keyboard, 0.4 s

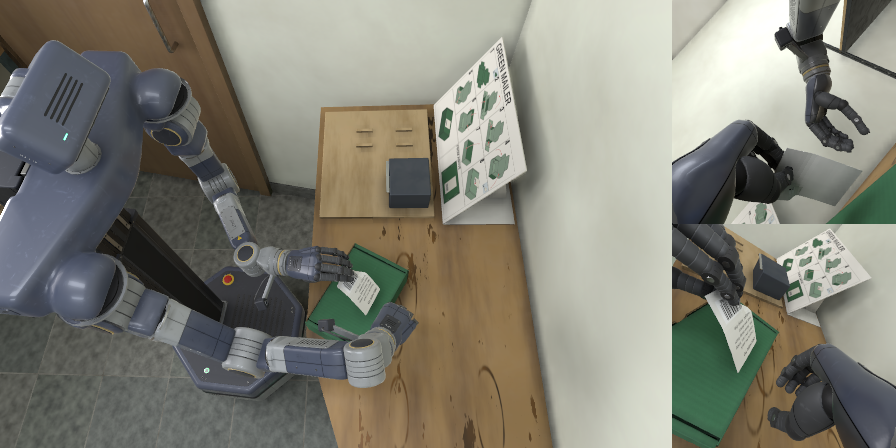R 33 1030 264, 1 100 2, 52 -2 86, 26, tips 15 26 125, 21 68 125, 4 67 125, -12 68 121, -28 70 109. L -53 996 375, 92 39 -4, -36 88 31, 0, tips 15 -46 122, 19 -55 125, 5 -55 125, -12 -51 120, -28 -54 109. Base. Camera 2022, -7 89 46, 100 8 0

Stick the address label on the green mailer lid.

L> f11 s5 k1 q1 l6
